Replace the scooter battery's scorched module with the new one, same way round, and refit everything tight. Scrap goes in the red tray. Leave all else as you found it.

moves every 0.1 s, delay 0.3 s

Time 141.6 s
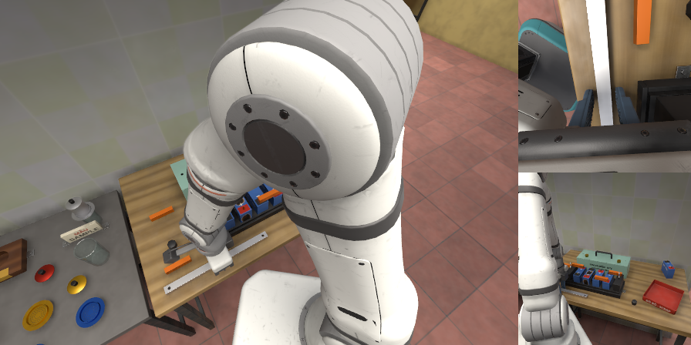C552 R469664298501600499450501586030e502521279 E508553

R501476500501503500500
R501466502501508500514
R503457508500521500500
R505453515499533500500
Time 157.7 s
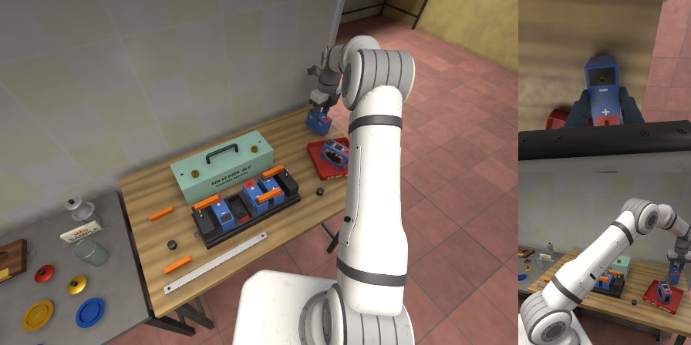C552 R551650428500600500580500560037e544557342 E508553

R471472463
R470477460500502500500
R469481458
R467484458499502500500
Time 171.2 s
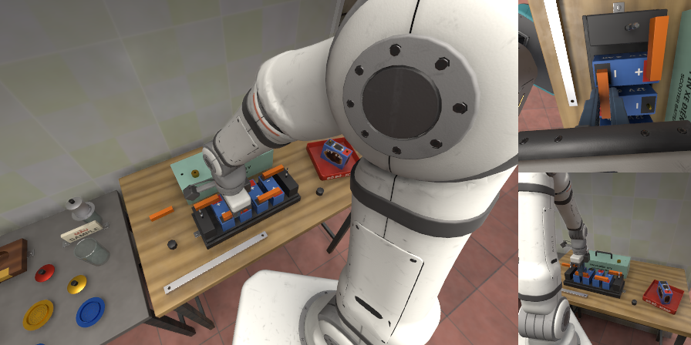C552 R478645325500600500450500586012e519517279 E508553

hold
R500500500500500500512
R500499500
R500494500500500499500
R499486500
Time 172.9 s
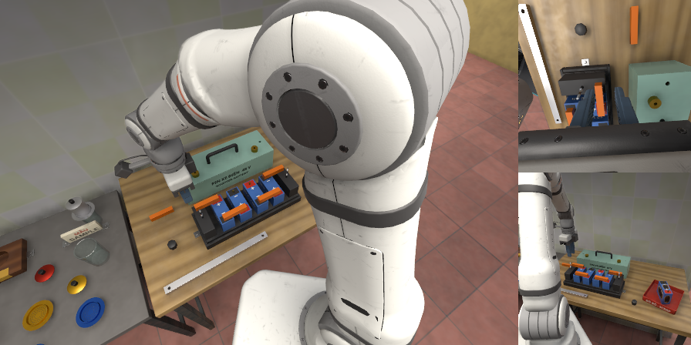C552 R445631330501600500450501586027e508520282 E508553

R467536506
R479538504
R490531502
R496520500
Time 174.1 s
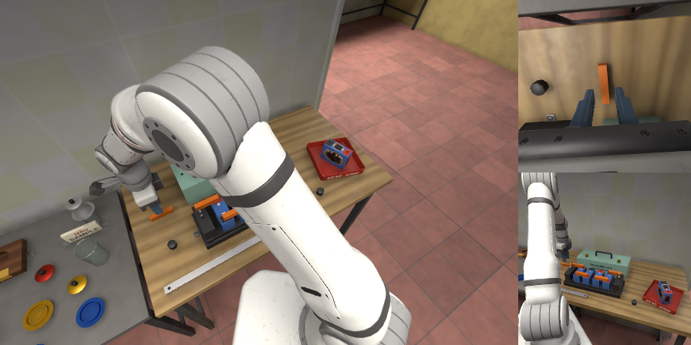C552 R421654333500600500450500586027e481537294 E508553

R500517500
R500512500
hold
hold
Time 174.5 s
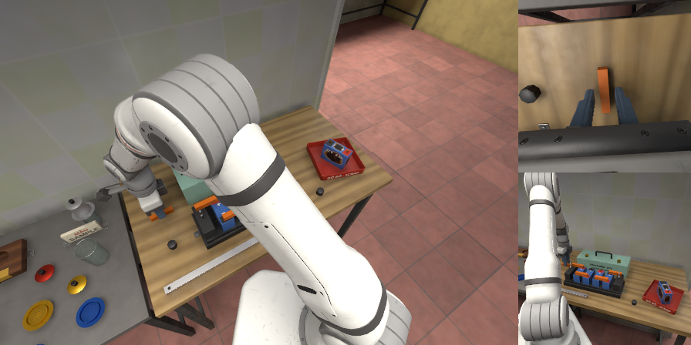C552 R421661333500600500449500586027e479540296 E508553

R500500500500500500472
hold
hold
hold
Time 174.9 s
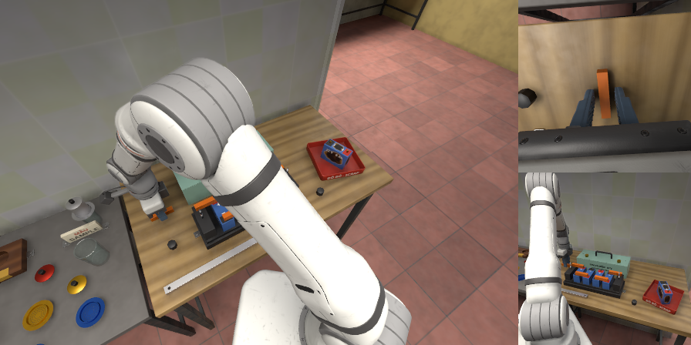C552 R421663333500600500449500586027e478541297 E508553

hold
hold
R501493500
R501484500
R503470500
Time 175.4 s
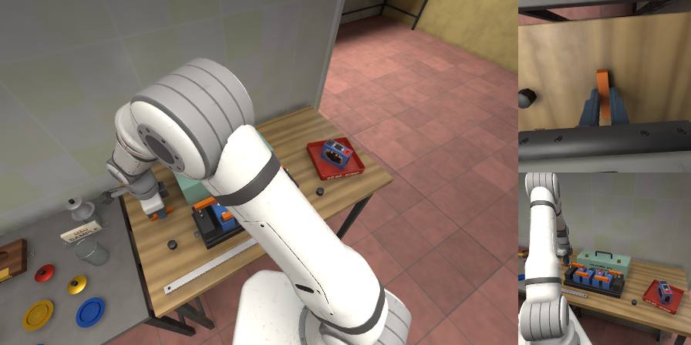C552 R421664333500600500449500586013e478541297 E508553

R507458501
R517452503
R527453505
R537461508
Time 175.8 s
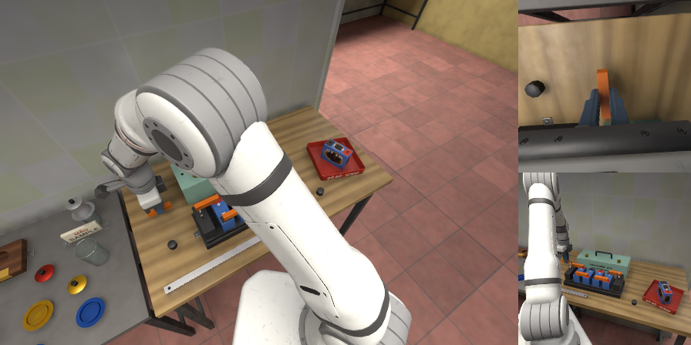C552 R422654333500600500449500586012e481538295 E508553

R545470509
R551481510
R554489511
R555494511
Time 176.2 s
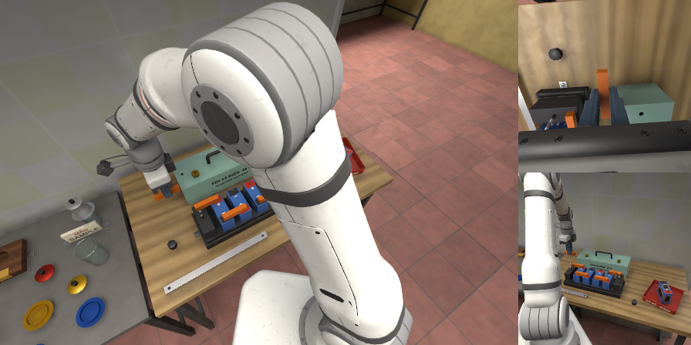C552 R438635336499600500449500586012e499525289 E508553

R555497511
R555500512
R554504512
R545512509
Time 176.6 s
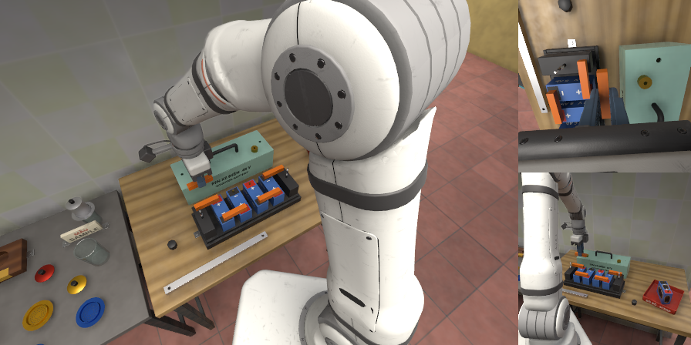C552 R461632341499600500449500586012e513519285 E508553

R533519506
R517521504
R506517502
R500510500
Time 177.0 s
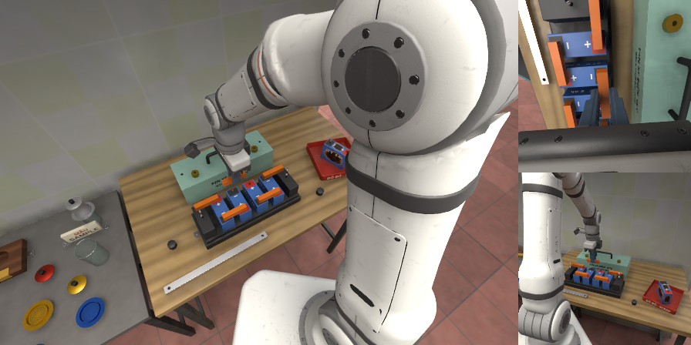C552 R480636345499600500449500586012e519518285 E508553

hold
hold
hold
R500500500500501500500
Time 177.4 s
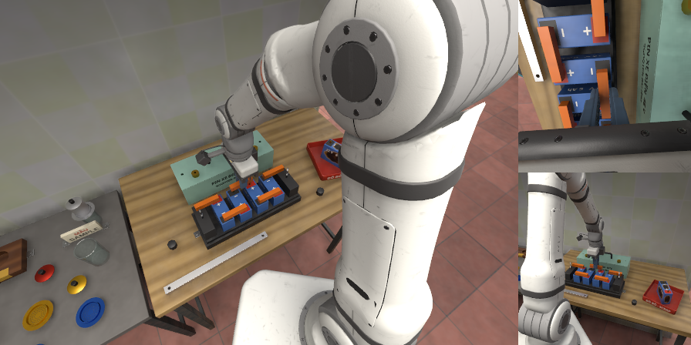C552 R482641345500600500449500586012e518519288 E508553

R500502500
R500504500
R500505500
R500505500
R500505500
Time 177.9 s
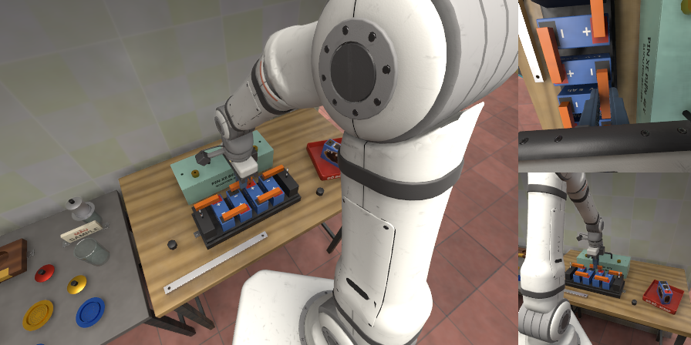C552 R482642345500600500450500586012e518519289 E508553

R500505500
R500505500
R500506500
R500506500
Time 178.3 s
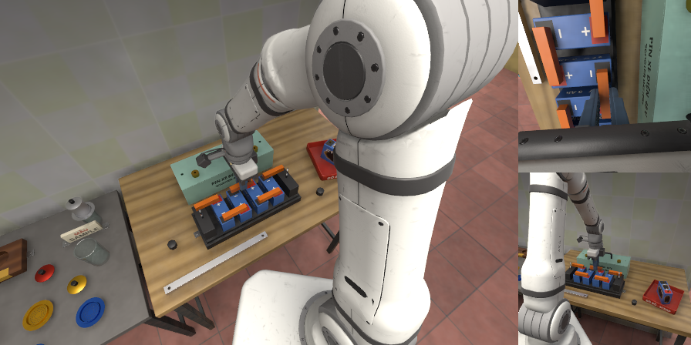C552 R482644345500600500450500586012e517520290 E508553

R500506500
R500508500
hold
hold
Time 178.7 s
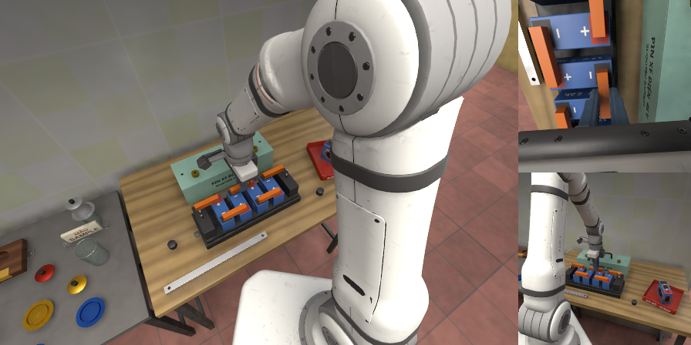C552 R482645345500600500450500586013e516520291 E508553

R500504500
R500501500500501500512
R500500500
hold
hold
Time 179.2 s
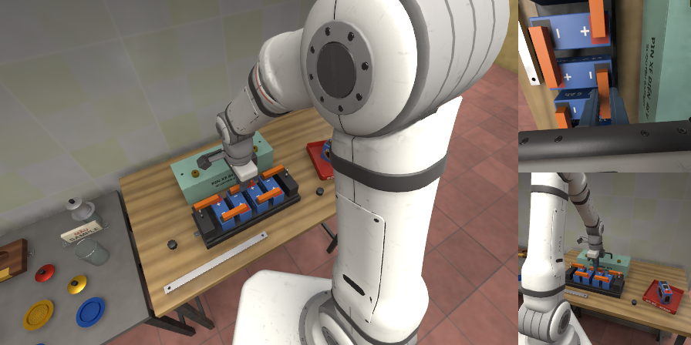C552 R482645345500600500450500586012e516520291 E508553

hold
hold
R500499500
R500494500
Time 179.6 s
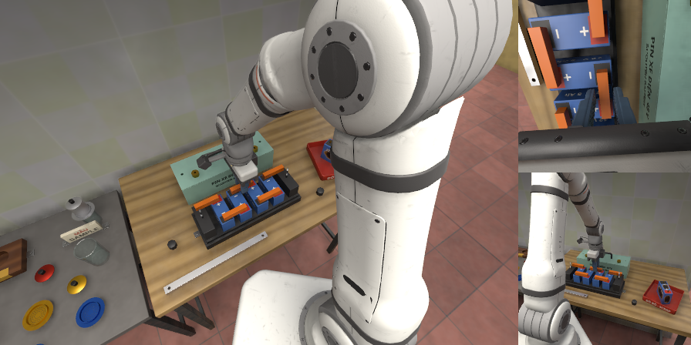C552 R482645345500600500450500587024e517520290 E508553

R500487500
R500479499
R499474496500500500505
R494475486
R490480473
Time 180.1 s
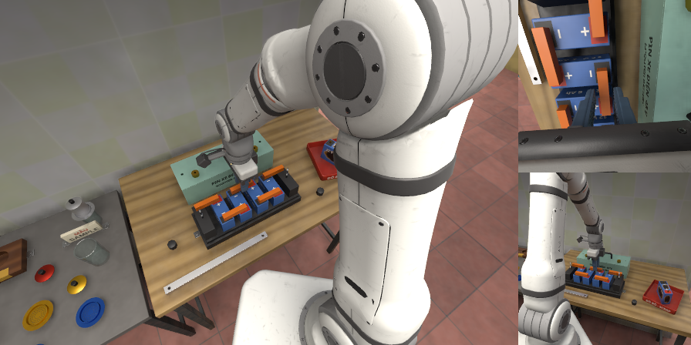C552 R482642345500600500450500587024e518519289 E508553

R486488461
R483495455
R482500452
R482501451
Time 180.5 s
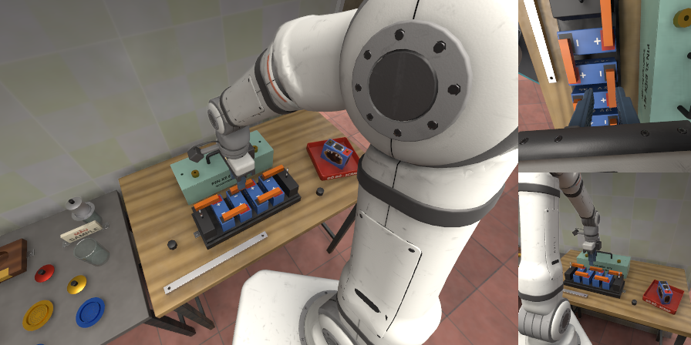C552 R480632339500600500450500587029e522516280 E508553

R482502451
R482502452
R483502455
R485501461
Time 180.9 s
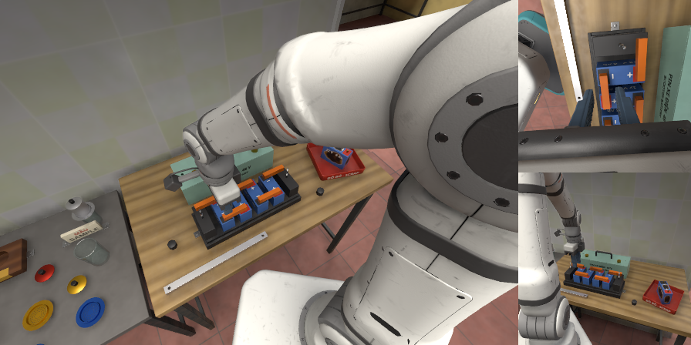C552 R471631317500600501450499587029e525514268 E508553

R490501472
R494501483
R497501492
hold
